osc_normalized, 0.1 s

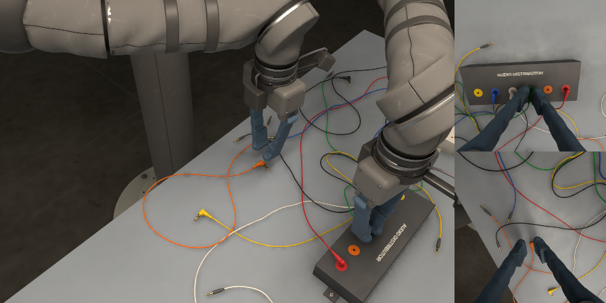R 481 82 42, 0 -1 -100, 96 27 0, 14. L 689 152 50, 0 0 -100, 23 -97 0, 6. Camera 923 -160 594, -62 23 -75, 36 93 0

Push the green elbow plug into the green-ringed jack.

[0.000, 0.000, 0.000, 0.000, 0.000, 0.000, 0.77, -0.003, 0.001, -0.012, 0.000, 0.000, 0.000, 1.00]
